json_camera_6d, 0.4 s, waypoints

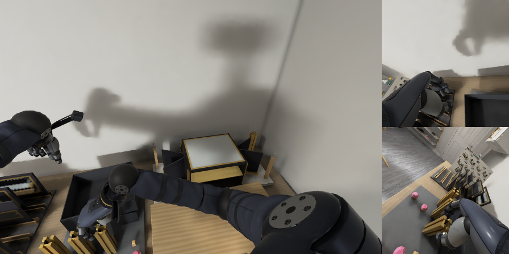R -265 311 512, 0 82 58, -97 13 -19, 42, tips 15 18 124, 24 75 125, 7 76 126, -10 40 66, -21 39 59. L -455 103 584, -5 80 59, 75 42 -51, 17, tips 15 -31 125, 24 -63 126, 6 -63 126, -10 -40 66, -22 -39 59. Base. Head -43 35. Camera 689, 0 -82 -57
{"right": {"position": [-0.265, 0.311, 0.512], "rotation": [0.228, 0.561, -0.796, -0.974, 0.129, -0.188], "gripper": 0.042, "thumb": [0.015, 0.018, 0.124], "index": [0.024, 0.075, 0.125], "middle": [0.007, 0.076, 0.126], "ring": [-0.010, 0.040, 0.066], "little": [-0.021, 0.039, 0.059]}, "left": {"position": [-0.455, 0.103, 0.584], "rotation": [0.657, -0.421, 0.626, 0.752, 0.422, -0.506], "gripper": 0.017, "thumb": [0.015, -0.031, 0.125], "index": [0.024, -0.063, 0.126], "middle": [0.006, -0.063, 0.126], "ring": [-0.010, -0.040, 0.066], "little": [-0.022, -0.039, 0.059]}, "base": [0.000, 0.000, 0.000], "head": [-0.751, 0.610]}

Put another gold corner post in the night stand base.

{"right": {"position": [-0.265, 0.317, 0.516], "rotation": [0.218, 0.561, -0.798, -0.976, 0.122, -0.180], "gripper": 0.037, "thumb": [0.015, 0.022, 0.124], "index": [0.024, 0.071, 0.125], "middle": [0.006, 0.071, 0.126], "ring": [-0.010, 0.040, 0.066], "little": [-0.021, 0.040, 0.058]}, "left": {"position": [-0.455, 0.103, 0.584], "rotation": [0.657, -0.428, 0.621, 0.753, 0.423, -0.505], "gripper": 0.017, "thumb": [0.015, -0.032, 0.125], "index": [0.024, -0.063, 0.126], "middle": [0.006, -0.064, 0.126], "ring": [-0.010, -0.040, 0.066], "little": [-0.022, -0.039, 0.060]}, "base": [0.000, 0.000, 0.000], "head": [-0.750, 0.610]}
